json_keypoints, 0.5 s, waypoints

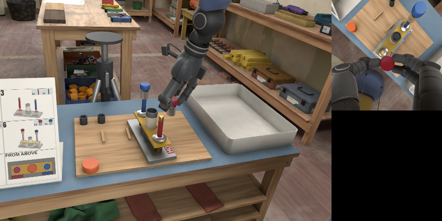R 653 -18 199, 27 8 -96, 36 -93 2, 24, tips 0 -25 158, 15 21 160, -15 22 160. Camera 131 467 582, 65 -58 -50, -62 -78 9
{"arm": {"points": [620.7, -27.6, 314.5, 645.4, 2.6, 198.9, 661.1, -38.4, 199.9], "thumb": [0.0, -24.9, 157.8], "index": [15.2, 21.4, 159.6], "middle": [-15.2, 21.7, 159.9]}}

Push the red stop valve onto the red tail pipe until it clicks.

{"arm": {"points": [638.7, -7.5, 318.0, 665.2, 15.3, 202.3, 675.9, -11.8, 203.1], "thumb": [0.0, -10.2, 150.9], "index": [15.2, 8.5, 153.8], "middle": [-15.2, 8.7, 154.0]}}
